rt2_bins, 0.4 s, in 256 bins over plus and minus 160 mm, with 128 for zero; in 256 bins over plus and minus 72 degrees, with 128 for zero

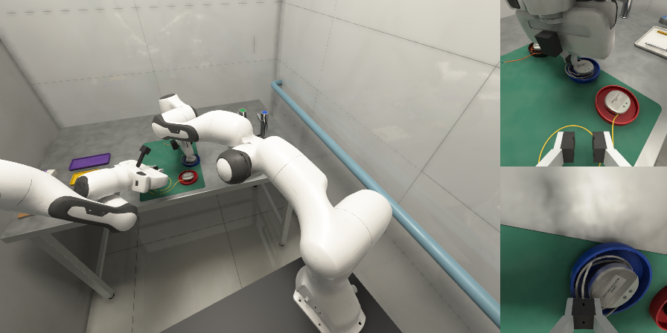R 809 -143 35, -12 -5 -99, -99 -6 12, 0. L 674 1 98, 50 -74 -45, -83 -56 0, 16. Camera -90 -38 719, 66 -33 -67, -45 -89 0

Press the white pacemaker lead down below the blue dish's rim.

0 128 128 128 128 128 128 217 128 128 128 128 128 128 204
